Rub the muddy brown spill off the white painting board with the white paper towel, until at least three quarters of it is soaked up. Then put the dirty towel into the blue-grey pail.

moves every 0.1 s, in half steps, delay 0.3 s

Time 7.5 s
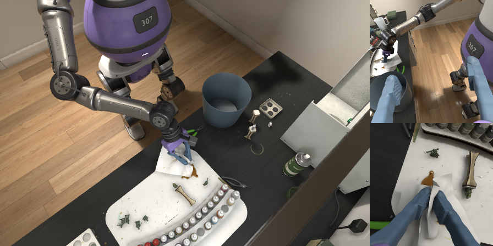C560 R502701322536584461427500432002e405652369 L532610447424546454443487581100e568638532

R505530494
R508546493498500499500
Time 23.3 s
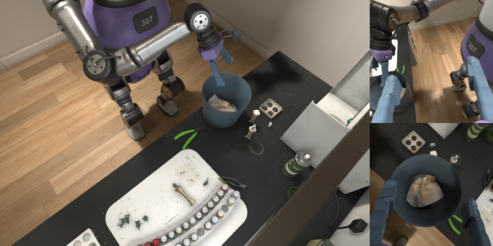C560 R535653386550585482466500406100e436635374 L532610447424546454443487581100e568638532

hold
hold
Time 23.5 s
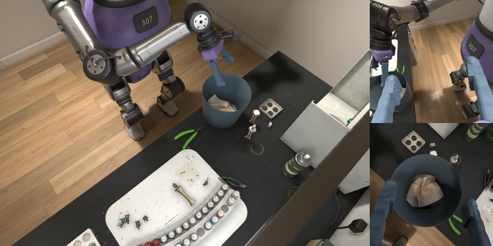C560 R535653386550585482466500406100e436635374 L532610447424546454443487581100e568638532

hold
hold
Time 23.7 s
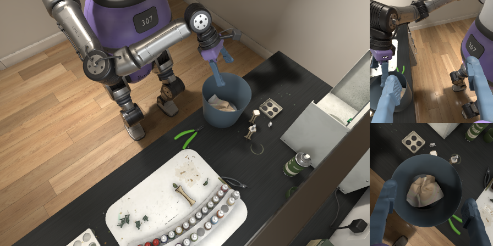C560 R535653386550585482466500406100e436635374 L532610447424546454443487581100e568638532

hold
hold
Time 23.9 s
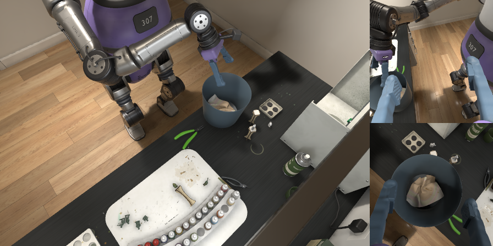C560 R535653386550585482466500406100e436635374 L532610447424546454443487581100e568638532

done
